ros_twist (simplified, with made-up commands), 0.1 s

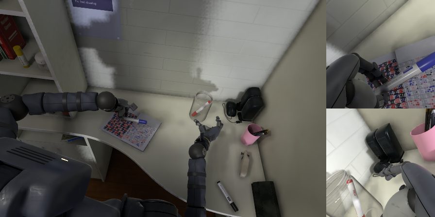R 598 -447 101, 92 19 -35, 21 -98 2, 96, tips 15 -9 123, 24 103 125, 6 105 125, -10 40 66, -21 39 60. L 549 -40 115, -15 -5 -99, -98 13 14, 12, tips 15 -34 124, 23 -61 125, 6 -61 125, -10 -42 56, -22 -41 51. Camera -19 -201 957, 61 -2 -79, 8 -99 9

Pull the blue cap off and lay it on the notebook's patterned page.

right_twist: {linear: {x: -0.039, y: 0.094, z: 0.021}, angular: {x: -0.37, y: 0.12, z: 0.31}}
right_gripper: {position: 0.070}
right_thumb: {thumb_x: 0.000, thumb_y: 0.017, thumb_z: 0.006}
right_index: {index_x: 0.000, index_y: -0.011, index_z: 0.007}
right_middle: {middle_x: 0.000, middle_y: -0.016, middle_z: 0.000}
right_ring: {ring_x: 0.000, ring_y: 0.000, ring_z: 0.000}
right_little: {little_x: 0.000, little_y: 0.000, little_z: 0.000}
left_twist: {linear: {x: 0.000, y: 0.000, z: 0.000}, angular: {x: 0.00, y: 0.00, z: 0.00}}
left_gripper: {position: 0.000}
left_thumb: {thumb_x: 0.000, thumb_y: 0.000, thumb_z: 0.000}
left_index: {index_x: 0.000, index_y: 0.000, index_z: 0.000}
left_middle: {middle_x: 0.000, middle_y: 0.000, middle_z: 0.000}
left_ring: {ring_x: 0.000, ring_y: 0.000, ring_z: 0.000}
left_little: {little_x: 0.000, little_y: 0.000, little_z: 0.000}
